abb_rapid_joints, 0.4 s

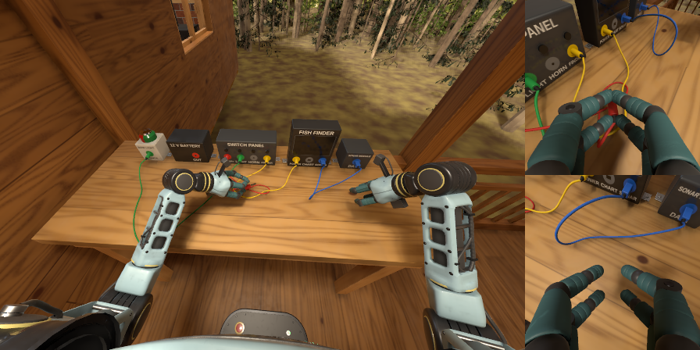R joints 10 26 8 122 42 -103 76, 481 -279 114, 44 24 -86, 47 -88 0, 20, tips 19 -18 131, 19 18 131, -19 18 131, -19 -18 131. L joints 7 15 -7 113 50 -74 54, 516 105 81, 48 -65 -59, -80 -60 0, 0, tips 19 4 131, 19 -6 132, -19 -6 131, -19 11 132. Torso joints 707. Base. Camera 131 5 566, 67 5 -74, 8 -100 0
T_ROB_R: MoveAbsJ [10.2,25.6,7.8,122.5,41.8,-103.1,76.4], vmax, fine, tool0;
T_ROB_R: g_MoveTo 20.4;
T_ROB_R: Set_thumb [18.6,-18.3,131.5];
T_ROB_R: Set_index [18.6,18.3,131.1];
T_ROB_R: Set_middle [-18.6,18.3,131.2];
T_ROB_R: Set_ring [-18.6,-18.2,130.9];
T_ROB_L: MoveAbsJ [7.3,15.1,-6.6,112.9,50.5,-74.3,53.6], vmax, fine, tool0;
T_ROB_L: g_MoveTo 0.0;
T_ROB_L: Set_thumb [18.6,4.3,130.8];
T_ROB_L: Set_index [18.6,-5.6,131.9];
T_ROB_L: Set_middle [-18.6,-6.3,130.5];
T_ROB_L: Set_ring [-18.6,11.3,132.1];
Set_torso [707.3];
Set_base [0.0,0.0,0.0];

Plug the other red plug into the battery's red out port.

T_ROB_R: MoveAbsJ [10.2,25.6,7.7,122.5,41.7,-103.1,76.4], vmax, fine, tool0;
T_ROB_R: g_MoveTo 20.5;
T_ROB_R: Set_index [18.6,18.5,131.0];
T_ROB_R: Set_middle [-18.6,18.9,131.0];
T_ROB_R: Set_ring [-18.6,-18.4,131.1];
T_ROB_L: MoveAbsJ [3.2,17.1,5.4,113.2,46.6,-68.6,59.3], vmax, fine, tool0;
T_ROB_L: Set_thumb [18.6,-15.7,118.8];
T_ROB_L: Set_index [18.6,26.5,109.9];
T_ROB_L: Set_middle [-18.6,22.7,111.5];
T_ROB_L: Set_ring [-18.6,-21.8,111.0];
